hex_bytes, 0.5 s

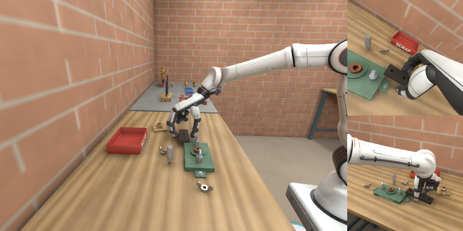R 56 346 699, -1 99 -15, -100 0 3, 57, tips 21 27 177, 34 105 178, 9 106 178, -14 59 84, -31 57 76. Base. Camera 1223, 1 35 94, 100 -2 0

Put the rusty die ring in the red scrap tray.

81D7FE78C80080080092A8008008008008008008008008007FF7FB83D8077FD82B800800800
